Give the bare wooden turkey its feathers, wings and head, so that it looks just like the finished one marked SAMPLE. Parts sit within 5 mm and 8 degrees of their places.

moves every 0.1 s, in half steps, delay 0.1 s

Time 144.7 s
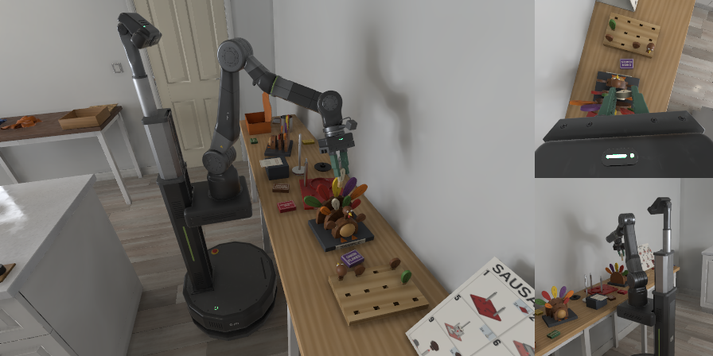C532 R552617437516590459414492449027e466529498

R452476617499486502500
R452480617499484502500
R454484617499484504500
R453486619501486504500
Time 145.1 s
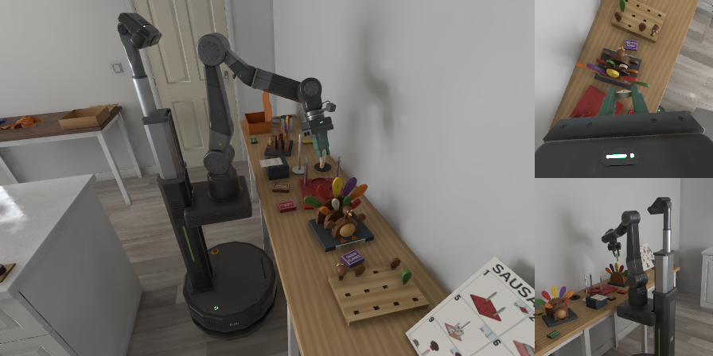C532 R542613463520589459421490440027e447526505

R455490620501486504500
R457494621499484504500
R459498621499484504500
R458500623499484502500
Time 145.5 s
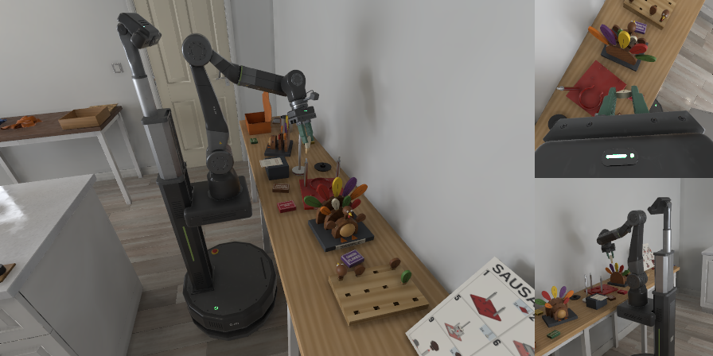C532 R533611486522589460428487432027e437526504

R460504624501486503500
R461506622501486504500
R465510623501484504500
R467512624499484504500
